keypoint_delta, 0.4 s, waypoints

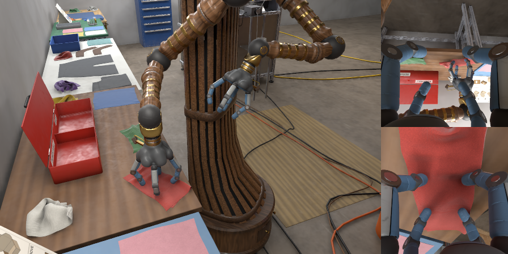R -151 729 835, 0 100 0, 100 0 6, 95, tips 0 -57 179, 57 1 179, 1 57 179, -57 0 179. L 121 550 1087, -52 82 -24, 82 41 -40, 100, tips 0 60 179, 60 0 179, 0 -59 179, -60 0 179. Base. Camera 1599, -2 51 86, 100 3 0

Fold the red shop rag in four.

R501503500500500478502500523t500500500i501498500m501502500r500500500 L500500500504501498497498502t500500500i500500500m500500500r500500500 B500500500
